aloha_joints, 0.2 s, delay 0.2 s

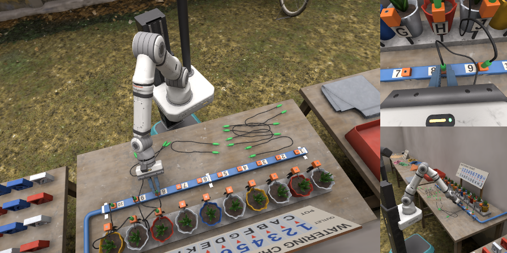R joints 50 26 119 104 23 -129, 502 -395 64, 68 -22 -70, -31 -95 0, 12. Torso joints 407. Base. Camera 802 -364 969, -45 26 -85, 56 83 -5
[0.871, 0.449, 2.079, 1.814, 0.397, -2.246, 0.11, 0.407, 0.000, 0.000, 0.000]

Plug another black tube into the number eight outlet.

[0.871, 0.451, 2.081, 1.822, 0.398, -2.255, 0.22, 0.407, 0.000, 0.000, 0.000]
